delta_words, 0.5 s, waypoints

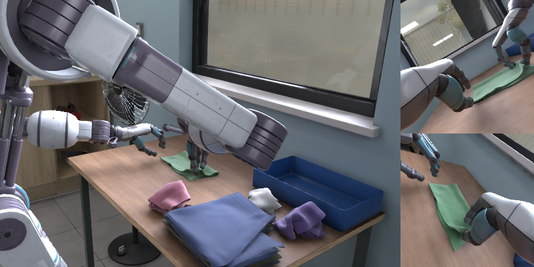R 0 580 1364, 1 100 2, 31 -2 95, 24, tips 22 35 153, 30 80 155, 6 80 154. L -167 564 1505, 58 77 27, -67 64 -38, 25, tips 21 -35 153, 30 -81 154, 6 -81 154. Base. Camera 619, 1 31 95, 100 -2 0

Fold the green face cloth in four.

R right 8 down 5 away 6 tipaway 0 open 1t500500500i500500500m500500500 L right 0 close 1t500500500i500499500m500499500 B500500500
